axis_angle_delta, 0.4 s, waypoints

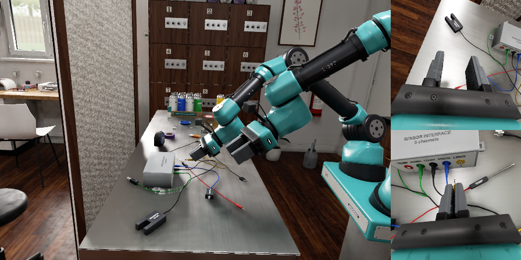R 755 59 67, 76 18 -62, 23 -97 0, 3. L 608 346 208, 77 25 -59, 33 -94 2, 40. Camera 639 1025 479, 11 -95 -30, -99 -13 4

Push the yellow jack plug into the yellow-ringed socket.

right position: 3.2 -0.3 -1.9; rotation: 0.06 -0.11 -0.99 5.5; gripper: 0.0
left position: 0.0 0.0 0.0
